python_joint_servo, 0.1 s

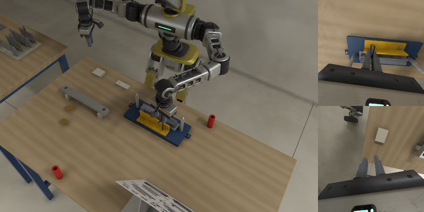R joints 106 88 -81 125 -75 110 -70, 299 -361 171, 0 0 -100, 94 34 0, 20. L joints 102 30 -100 66 101 -90 -161, 561 204 114, 0 0 -100, -27 -96 0, 4. Torso joints 362. Base. Camera 1251 502 1119, -58 -27 -77, -43 90 1
right.servo_j([1.857, 1.529, -1.421, 2.178, -1.302, 1.917, -1.217])
right.gripper.move(0.020)
left.servo_j([1.779, 0.520, -1.751, 1.146, 1.763, -1.576, -2.809])
left.gripper.move(0.004)
torso.move(0.362)
base.move(0.000, 0.000, 0.000)

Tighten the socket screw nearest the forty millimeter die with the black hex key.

right.servo_j([1.856, 1.528, -1.422, 2.177, -1.302, 1.917, -1.218])
left.servo_j([1.801, 0.511, -1.768, 1.135, 1.784, -1.581, -2.605])
left.gripper.move(0.000)
base.move(0.000, 0.000, 0.001)
